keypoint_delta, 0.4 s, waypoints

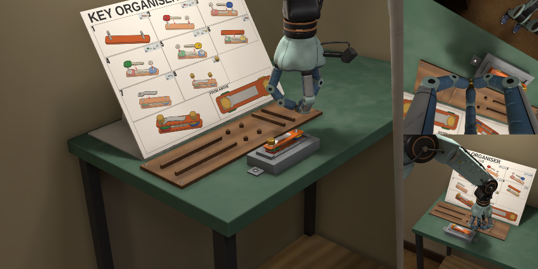R 161 433 1010, 0 100 1, -76 1 -64, 9, tips 0 -12 132, 12 6 132, -11 6 132. Base. Camera 495, -3 43 90, 100 6 0

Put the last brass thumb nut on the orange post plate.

R489503457484500501518500500t500504498i495497496m505497497
